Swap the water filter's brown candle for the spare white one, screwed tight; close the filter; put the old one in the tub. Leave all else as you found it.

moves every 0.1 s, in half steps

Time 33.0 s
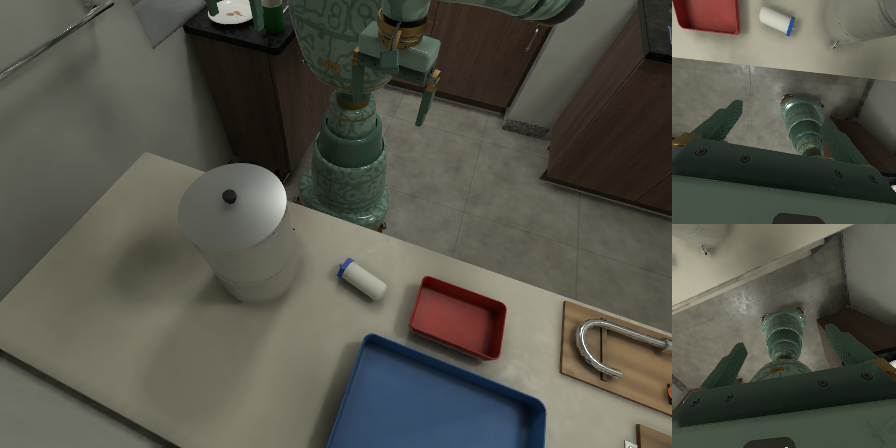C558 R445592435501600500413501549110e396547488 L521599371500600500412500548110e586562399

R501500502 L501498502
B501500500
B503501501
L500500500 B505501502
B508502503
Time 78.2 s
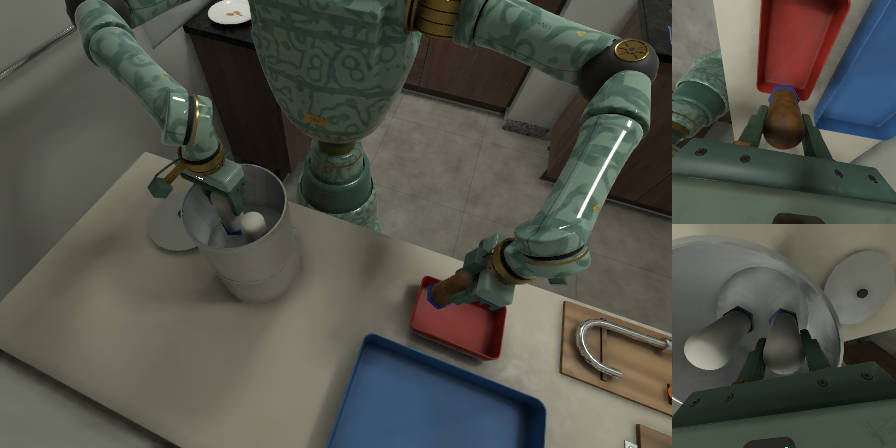C558 R444635345500600500411500545044e399572400 L556649309475596510463500407045e603574364

R501500502500512500500
R501500502500526500500
R502500501500540500500
R502500501500556500500
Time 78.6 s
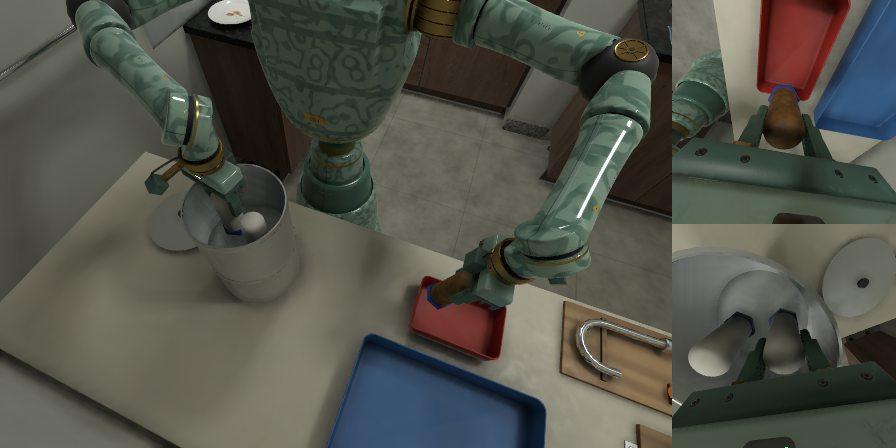C558 R444635345500600500417500556044e399572400 L556649309475596510463500407045e603574364

R502500501500582500500
R502500501500604500500
R502500501500616500500e496526501
R502500501498618501500
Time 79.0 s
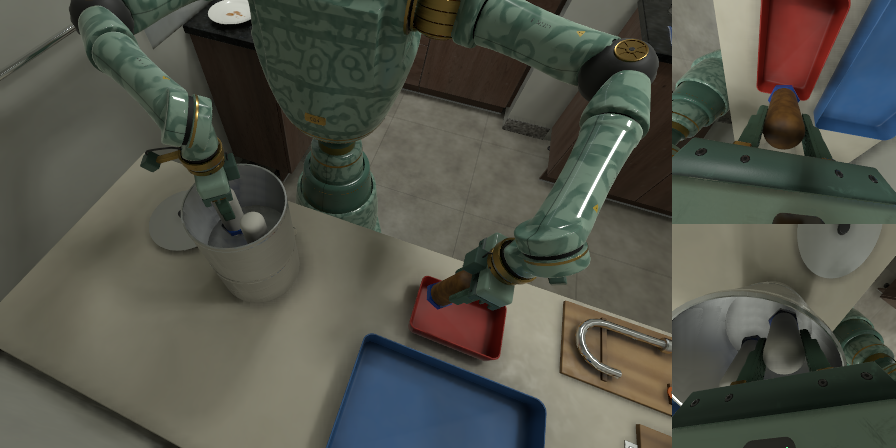C558 R444635345500600500476500597044e398576400 L556649309475596510462500407045e603574364

R502500501498618501500
R502500501498618501500
R502500499498620501500
R502500499498620501500
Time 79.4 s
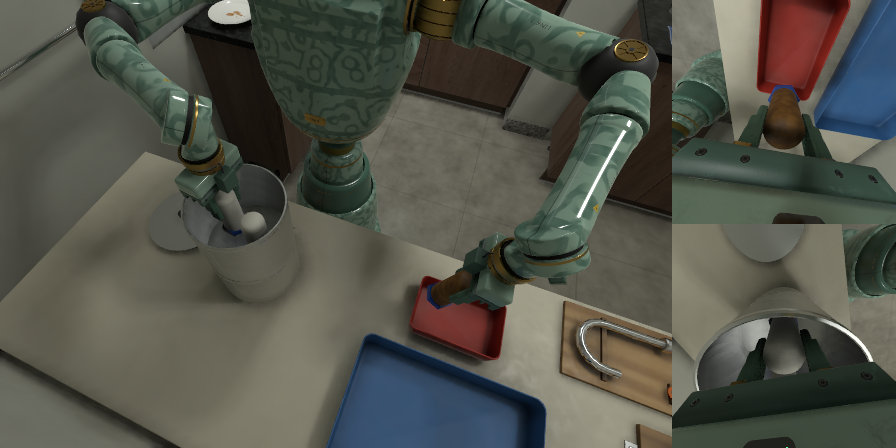C558 R444635345500600500558500582044e398580401 L556649309475596510463500407045e603574364

R502500499498618501500e504530499
R502498499498618501500
R502498499498618501500
R502498499498620501500
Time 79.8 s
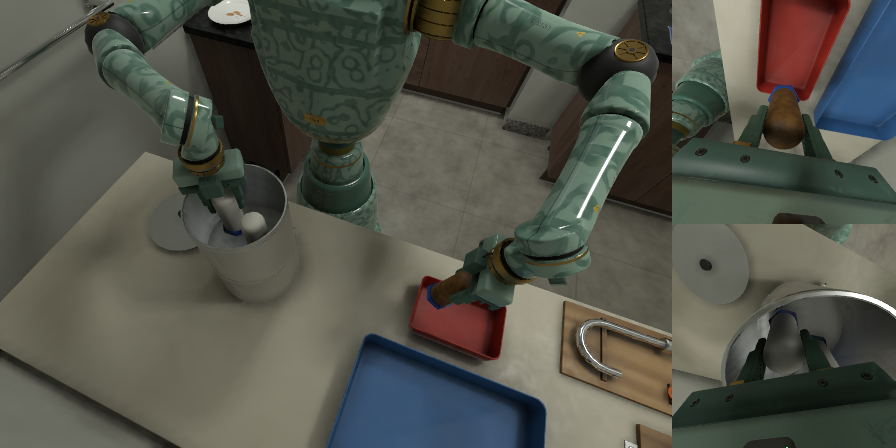C558 R444635345500600500599500510044e398585401 L556649309475596510463500407045e603574364

R502498499498620501500
R502498499500618500500
R502498499500618500500
R502498499500618500500e502506499
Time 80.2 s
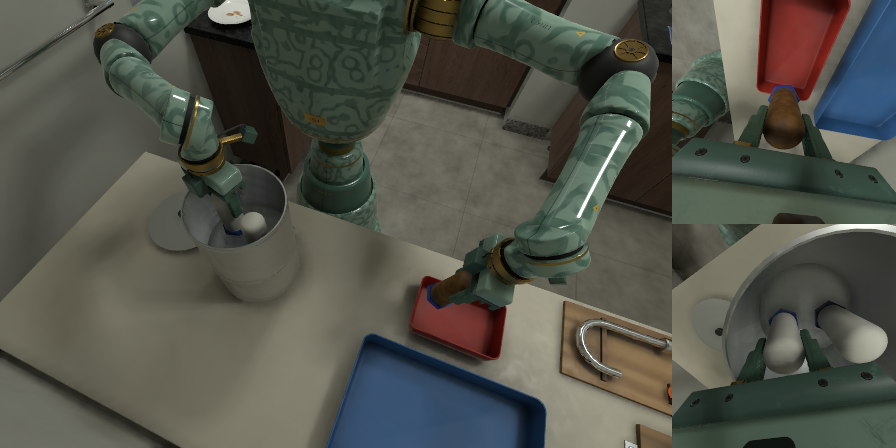C558 R444635345500600500573500432044e399590401 L556649309475596510463500407045e603574364

R502498499500618500500e500494500 Le498494499
R500498500500618500500e500496500
R500498500500618500500e500500500
R501498502500618500500e498498501
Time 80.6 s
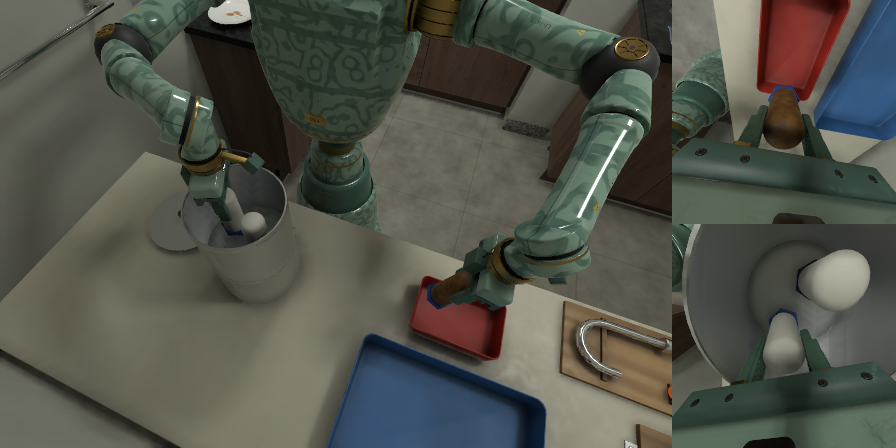C558 R444636345500600500496500400044e399590401 L556649309475596510463500407045e603574364

R501498502500618500500e500498500
R501498502500614500500e502502499
R501498502500594500500
R502498501500570500500
